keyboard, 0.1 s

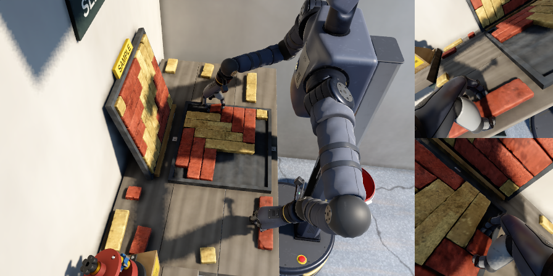R 59 1146 1195, 27 96 -3, -96 27 11, 49, tips 15 15 125, 24 79 125, 6 79 125, -10 43 56, -22 42 51. L 228 1165 641, 4 98 18, 99 -2 -11, 46, tips 15 -15 125, 24 -76 126, 6 -76 126, -10 -40 66, -21 -39 60. Base. Camera 1176, 2 75 66, 100 -2 0

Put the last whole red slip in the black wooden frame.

R> d1 r8 w2 z10 thumb 0 -6 0 index 0 3 0 middle 0 4 0 ring 0 0 2 L> d1 r2 x17 thumb 1 -15 -6 index -1 7 -2 middle -1 6 -2
